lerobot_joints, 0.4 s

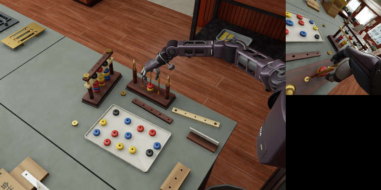R joints 55 59 -60 67 82 -47 -14, 577 -387 118, 0 0 -100, 97 25 0, 39, tips 12 14 105, 20 65 106, 5 65 106, -8 34 53, -18 33 47. Torso joints 719. Base. Camera 366 533 1061, 18 -64 -75, -97 -26 -1
{"j1.pos": 55.0, "j2.pos": 58.9, "j3.pos": -59.7, "j4.pos": 67.0, "j5.pos": 82.4, "j6.pos": -46.6, "j7.pos": -14.0, "grip.pos": 48, "thumb_x.pos": 12.2, "thumb_y.pos": 13.7, "thumb_z.pos": 104.7, "index_x.pos": 20.1, "index_y.pos": 65.0, "index_z.pos": 105.7, "middle_x.pos": 5.0, "middle_y.pos": 65.4, "middle_z.pos": 105.6, "ring_x.pos": -8.3, "ring_y.pos": 34.1, "ring_z.pos": 53.2, "little_x.pos": -17.8, "little_y.pos": 32.7, "little_z.pos": 47.4, "t1.pos": 719.1, "forward.pos": 0.0, "left.pos": 0.0, "turn_left.pos": 0.0}

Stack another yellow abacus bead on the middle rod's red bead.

{"j1.pos": 60.0, "j2.pos": 61.4, "j3.pos": -58.4, "j4.pos": 71.9, "j5.pos": 81.1, "j6.pos": -53.7, "j7.pos": -10.0, "grip.pos": 49, "thumb_x.pos": 12.3, "thumb_y.pos": 13.5, "thumb_z.pos": 104.7, "index_x.pos": 20.0, "index_y.pos": 65.1, "index_z.pos": 105.6, "middle_x.pos": 5.0, "middle_y.pos": 65.2, "middle_z.pos": 105.7, "ring_x.pos": -8.2, "ring_y.pos": 34.2, "ring_z.pos": 55.3, "little_x.pos": -18.1, "little_y.pos": 32.0, "little_z.pos": 49.3, "t1.pos": 719.1, "forward.pos": 0.0, "left.pos": 0.0, "turn_left.pos": 0.0}
